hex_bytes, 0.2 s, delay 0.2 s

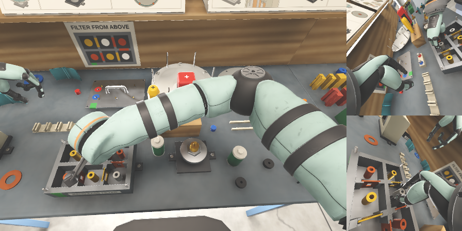R -212 439 202, -2 100 1, -74 -2 67, 5, tips 13 27 104, 13 52 106, 6 38 53. L -361 330 298, 0 100 0, -87 1 -49, 13, tips 13 -22 104, 13 -58 105, 6 -36 62. Base. Head -3 46. Camera 1348, 1 81 59, 100 -1 0

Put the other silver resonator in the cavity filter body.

7F97FF83F800800800FFF800800800800800800800800800800800800800800800D82800800800800800800800800800800800800800800
